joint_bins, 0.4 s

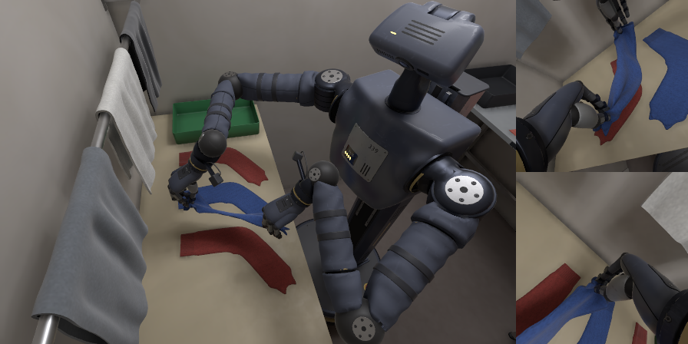R joints 79 45 -79 109 49 -81 70, 580 -177 955, 0 0 -100, 99 -11 0, 0, tips 15 38 125, 21 52 126, 5 52 126, -12 47 122, -28 49 109. L joints 64 19 -73 135 37 -115 84, 380 7 953, 0 1 -100, -99 15 0, 0, tips 17 -38 126, 22 -53 126, 9 -52 127, -12 -47 122, -28 -49 109. Torso joints 666. Base. Camera 595 328 1636, -29 -58 -76, -90 44 0

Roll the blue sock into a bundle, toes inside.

124 168 132 145 137 145 110 0 128 128 128 128 128 128 128 128 128 128 128 128 128 128 128 158 89 96 106 144 135 167 0 128 128 128 128 128 128 128 128 128 128 128 128 128 128 128 128 128 128 128
